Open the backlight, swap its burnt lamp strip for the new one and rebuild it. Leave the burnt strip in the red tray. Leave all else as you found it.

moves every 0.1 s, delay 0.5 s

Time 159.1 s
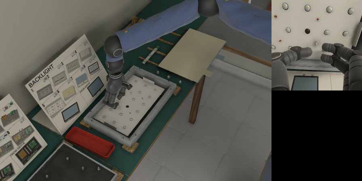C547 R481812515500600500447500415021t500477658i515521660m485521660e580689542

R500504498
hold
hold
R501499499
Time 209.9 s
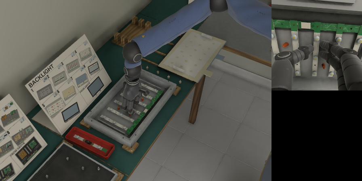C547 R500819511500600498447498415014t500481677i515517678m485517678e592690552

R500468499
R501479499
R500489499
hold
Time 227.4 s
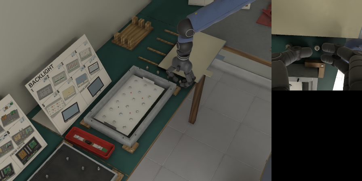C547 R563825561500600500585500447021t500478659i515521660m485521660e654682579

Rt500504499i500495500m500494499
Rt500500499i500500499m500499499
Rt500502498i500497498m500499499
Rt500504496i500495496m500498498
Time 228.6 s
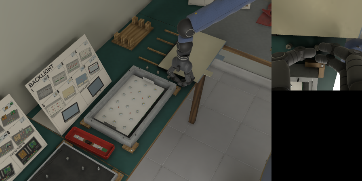C547 R563825561500600500585500447001t500487658i515514661m485506658e654682579

R491463493500508499500e497483499
R480470487500516500500t500505498i500489494m500499500e486489497
R473484482500524499500
R468493480500528499500
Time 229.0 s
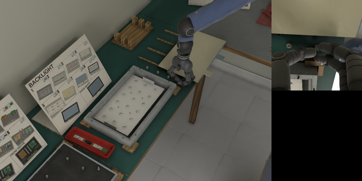C547 R563823561500600500585500447000t500487658i515514661m485505657e655681579

R467498480500528499500
R468499480500528500500t500506497i500488493m500499500
R469498480501527500500e468509491
R470498480501527500500e468507490
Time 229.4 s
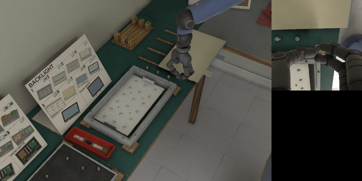C547 R559810558500600500578500437000t500488658i515514662m485504657e654675579

R468498479501527501500e468508489
R468499479500528501500e470510489
R468499480500528501500
R468498480500528501500
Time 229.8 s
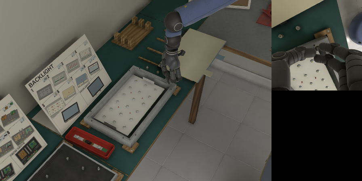C547 R545809551501600500546499411000t500487659i515514662m485504657e640678576

R469499480501527500500
R468498480501527500500
R470500481500526500500e470509485
R476509484500522501500e475512487
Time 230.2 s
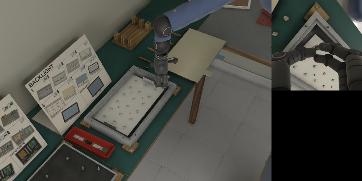C547 R533809543501600500509500400000t500487659i515514662m485503657e627680572

R482516489501516501500e481516489
R492518493501508501500
R498515497
R500507499500500501500
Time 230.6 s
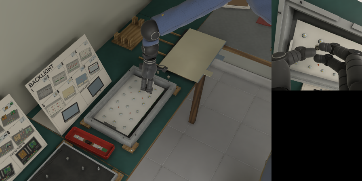C547 R519809535501600500469501405000t500487659i515514662m485503657e615685567

R501504499
hold
R500499498500500500500
R500499498
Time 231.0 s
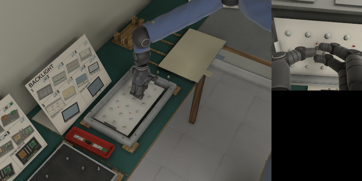C547 R511815530501600501447501415000t500487659i515514662m485503657e606690562

Rt500506498i500488492
hold
hold
R501498499
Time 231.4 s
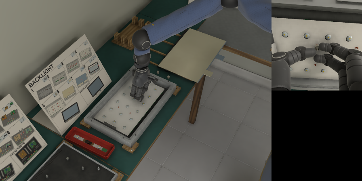C547 R511817531500600500447501415000t500487659i515514662m485503657e607691562

Rt500508495i500490495
hold
hold
R500501498
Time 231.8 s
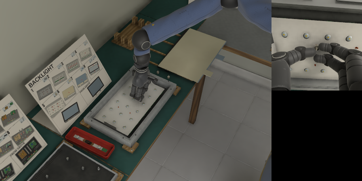C547 R511818530500600500447500415000t500486660i515513660m485503657e606692562

R500503498
R500503498
R500502499
R500502499
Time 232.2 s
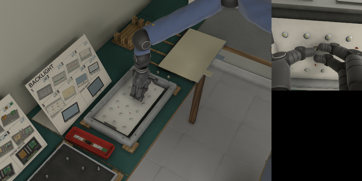C547 R511818531500600500447500415000t500486661i515512660m485503657e607691562

R500503499
hold
hold
hold
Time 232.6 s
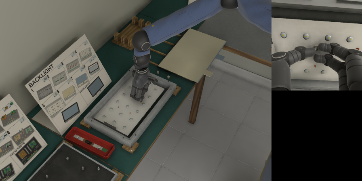C547 R511819530500600500447500415000t500486661i515512660m485503657e606692562

R500500498t500510493i500489494m500499499
R500502498t500515490i500485492m500495497
R500504498t500516489i500484491m500494496
R500505498
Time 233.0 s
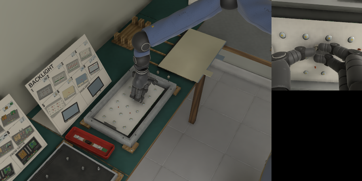C547 R511820531501600500447500415000t500486661i515512660m485503657e606693562

R500507498
R500508498
Rt500516489i500484492m500497498
R500507498
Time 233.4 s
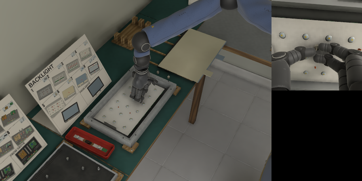C547 R511820531500600500447501415000t500486660i515513660m485502656e606693562

hold
hold
R500503498t500515491i500485493m500498499
R500500497t500511494i500487495m500501501
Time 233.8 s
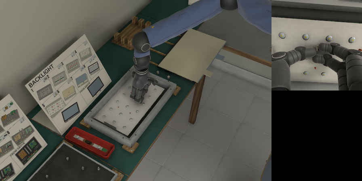C547 R511821531501600500447500415000t500487659i515513660m485500655e606694561

R500499497t500508496i500490496m500503502
R500497497t500507497i500491497m500504503
R500496498t500506497i500493497m500504502
R500496498t500505497i500494497m500504502
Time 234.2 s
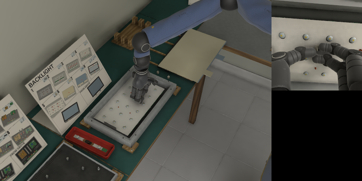C547 R511821531501600500447500415000t500487658i515514661m485500655e606694561

R500496498t500504497
Ri500495497m500502501
Rt500503498i500495498
Ri500496498m500501501
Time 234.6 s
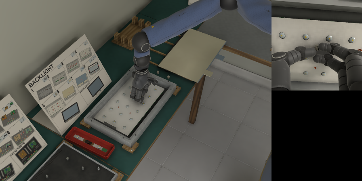C547 R511821531501600500447500415000t500487660i515513662m485503658e606694562

Rt500503498i500497498
Rt500501499i500499499
Rt500499500i500501500m500500499
Rt500498500i500503500m500502500
Rt500496500i500504500m500504500
Rt500495500i500505500m500505500
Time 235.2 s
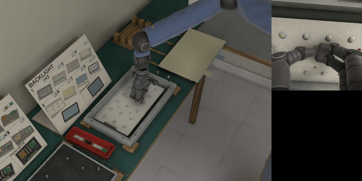C547 R511820531500600500447500415001t500486660i515512662m485506659e606693562

Rt500492499i500508499m500512500
Rt500495499i500506499m500511501
Rt500497499i500503499
hold
Rm500502500
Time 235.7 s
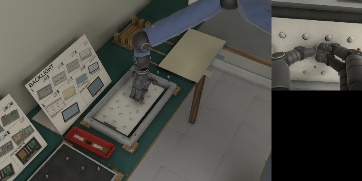C547 R511820530500600500447500415004t500484660i515515662m485508659e606693562

hold
R500496499
R501487500500499500500
R502478502500497500500
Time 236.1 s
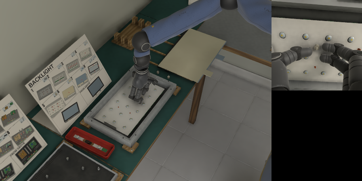C547 R511820530500600500447500415020t500478659i515521661m485519660e606693562

R506474511500489500500
R511476521500480499500e511480507
R515484529500473499500e514480509
R515493531500470500500
R516498533500469500500
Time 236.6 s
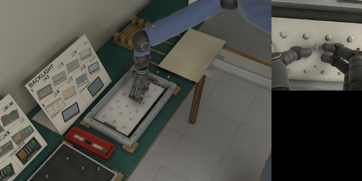C547 R511818531500600500447500415021t500477659i515521661m485521660e607692562

R516498534500468500500
R516497532500469500500
R516498533500469500500
R516499533501469500500e514490506
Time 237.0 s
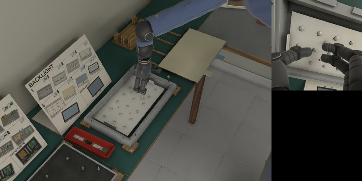C547 R515809539501600500471501404021t500477659i515521661m485521660e612684565

R516498533501469500500e511488504
R516498532500469500500
R516499532500469500500
R515501530501471500500
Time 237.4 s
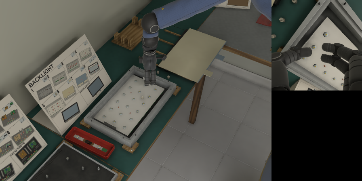C547 R521809553501600500515500401021t500477659i515521661m485521660e620680569

R513505526501474500500
R509512518500482500500
R506517510500490500500
R503513503
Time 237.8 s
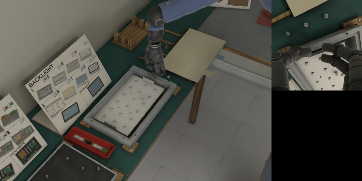C547 R528809567501600500557500418021t500477659i515521661m485521660e626675571

R501504500501499501500
hold
hold
hold
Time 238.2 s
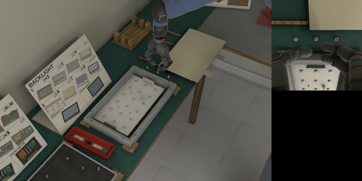C547 R533812578501600500583499444021t500477659i515521661m485521660e629674572

R500499499
hold
R499499499
hold
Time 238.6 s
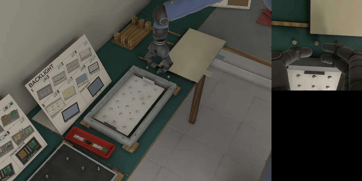C547 R534816579500600500585500447021t500477659i515521661m485521660e630676573

hold
hold
R501504499
R501510499
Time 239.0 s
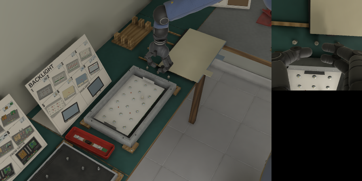C547 R534816579500600500585500447021t500477659i515521661m485521660e630676573

R501515499500500499500
R500515499
R500514498e491509497
R500510499
R500503499
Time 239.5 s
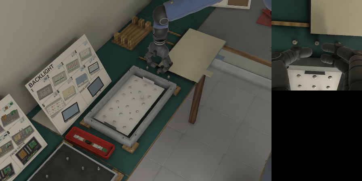C547 R534817579500600500585500447021t500477659i515521661m485521660e629677572

hold
hold
hold
hold
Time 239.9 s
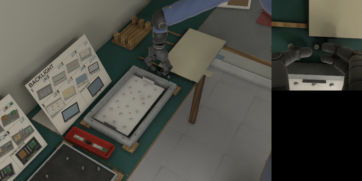C547 R534824579501600500584499446021t500477659i515521661m485521660e627680572

hold
hold
hold
hold
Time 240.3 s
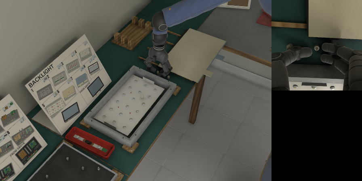C547 R534825579501600500585499447021t500477659i515521661m485521660e626681572

Rt500506499i500494499m500495500
hold
Rt500505500m500495500
Rt500503500i500495500m500495500
Rt500503500i500496500m500495500
Rt500503500i500496500m500495500
Rt500504500i500495500m500495500
Rt500499500i500500501m500495500
R501498499t500500499i500499500m500500499
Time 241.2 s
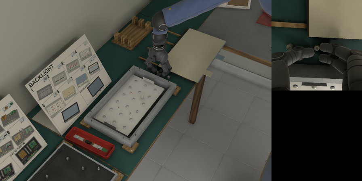C547 R534825579501600500585499447010t500483658i515516660m485516660e626681572

Rt500503498i500497498m500499499
Rt500507497i500494497m500497498
Rt500508496i500493496m500495498
hold
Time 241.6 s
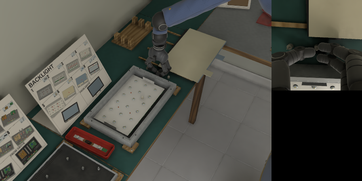C547 R534825579501600500585499447003t500485659i515512661m485510660e626681572

Ri500491495
R500497498
R500495498
R500490499m500499500
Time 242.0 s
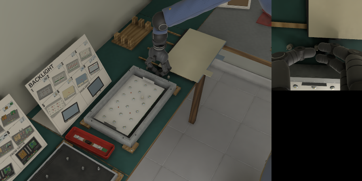C547 R534825579501600500585499447002t500486658i515513661m485508659e626681572

R501482499
R499472497500502500500
R496463493500505500500
R489466487500512500500
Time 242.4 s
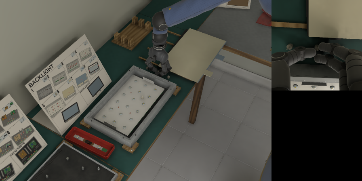C547 R534825579501600500585499447000t500487658i515513661m485505657e626680572

R483478481500521500500
R479490476500526499500e479506492
R477496474500527499500e476510491
R477498474500527500500e478510491
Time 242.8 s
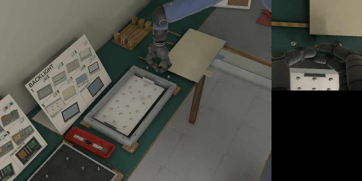C547 R533817579500600500583500445000t500487658i515514661m485504657e628677572

R477499474500528500500
R478498475500528500500
R477497474500528500500
R478499474500527500500
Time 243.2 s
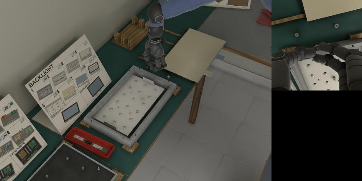C547 R526809571501600500564500423000t500487658i515514661m485504657e626675571

R477499474500527500500
R477499474501527500500
R479499475501527500500t500507497i500489494e477511487
R478498474500528501500e478510488
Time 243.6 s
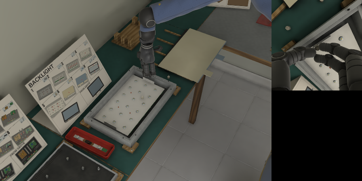C547 R516808561501600500528500404000t500487658i515514661m485504657e617678567

R478499474500528501500e477508486
R481504478500524500500e475505485
R484512482500519500500e476506485
R491518489501511500500
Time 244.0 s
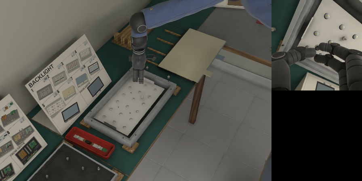C547 R507809551501600500489500401000t500487658i515514661m485504657e608684563

R496516494501505501500
R500512498
R502506500
R501501499
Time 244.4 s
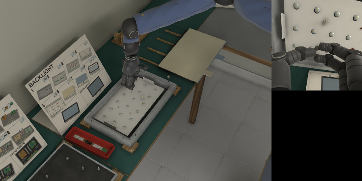C547 R498810542501600500453500412000t500487659i515514662m485504657e599685558

hold
hold
R500499499
hold
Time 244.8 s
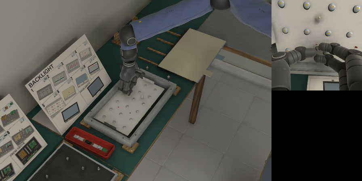C547 R496817540501600500447501415000t500487659i515514662m485504657e596689555

hold
R501500499
R501502499
R501503499
R500503499
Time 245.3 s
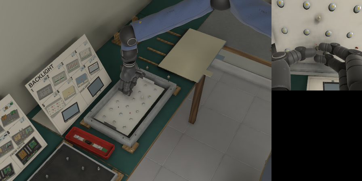C547 R496817540501600501447501415000t500487659i515514662m485504657e596690555

R500502499
R501502499
hold
hold
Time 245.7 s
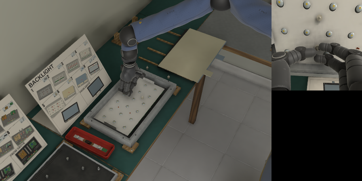C547 R496819540501600501447501415000t500487659i515514662m485504657e596690555

hold
R501500499t500507496i500487492m500498499
R500502499t500512493i500483490m500495497
R500504499t500513492i500482489m500494496
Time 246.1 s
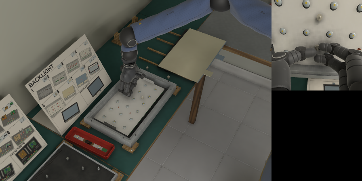C547 R496820540501600500447501415000t500487659i515514662m485504657e595691555

R501505499t500514492m500495497
R501507499
R501508499
Ri500481490
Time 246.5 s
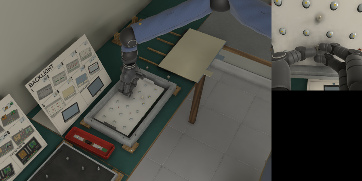C547 R496820540500600500447501415000t500487659i515514661m485503657e596691555

Rt500515490i500483492
hold
R500507498500500500500
R500506498t500513492i500483493m500498499
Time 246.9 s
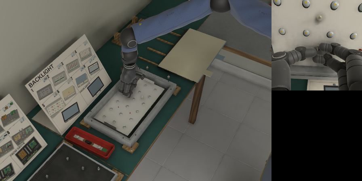C547 R497821540500600500447501415000t500488659i515514661m485501656e595692555

R500503498t500509495i500486494m500500501
R500500498t500507497i500488496m500502502
R500498498t500505498i500490496m500504502
R500497498t500504498i500491497m500504502
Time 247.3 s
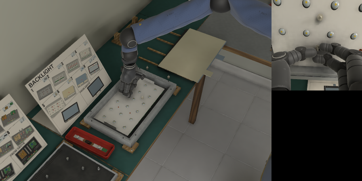C547 R497821540501600500447500415000t500488658i515515661m485500656e595692555

R500496498t500503498i500492497m500504502
R500495498t500503499i500493497
Rt500502499i500494497m500502501
Rm500502501
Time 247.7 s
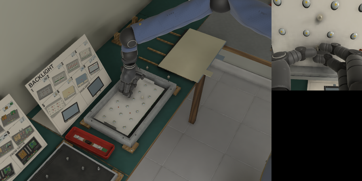C547 R497821540501600500447500415000t500488658i515515662m485502657e595692555

Ri500495497
hold
Rt500502498i500497498
Rt500501500i500499500
